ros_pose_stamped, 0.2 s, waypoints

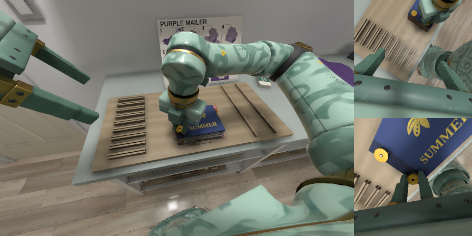R 396 -112 89, 0 3 -100, -75 -66 -2, 22. L 415 68 266, 8 -46 -88, -99 -17 0, 110. Base. Head -21 51. Camera 203 -27 402, 58 -22 -78, -36 -93 0
right_pose: {position: {x: 0.3962, y: -0.1123, z: 0.0892}, orientation: {x: -0.912, y: 0.411, z: 0.006, w: 0.013}}
right_gripper: {position: 0.0216}
left_pose: {position: {x: 0.4154, y: 0.0680, z: 0.2664}, orientation: {x: 0.743, y: -0.625, z: 0.184, w: 0.154}}
left_gripper: {position: 0.1100}
base: {forward: 0.0000, left: 0.0000, turn_left: 0.000}
head: {pan: -0.366, tilt: 0.894}

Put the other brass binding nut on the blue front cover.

right_pose: {position: {x: 0.3963, y: -0.1121, z: 0.0856}, orientation: {x: -0.912, y: 0.411, z: 0.002, w: 0.009}}
right_gripper: {position: 0.0005}
left_pose: {position: {x: 0.4150, y: 0.0681, z: 0.2668}, orientation: {x: 0.743, y: -0.625, z: 0.185, w: 0.154}}
base: {forward: 0.0000, left: 0.0001, turn_left: 0.001}
head: {pan: -0.357, tilt: 0.895}
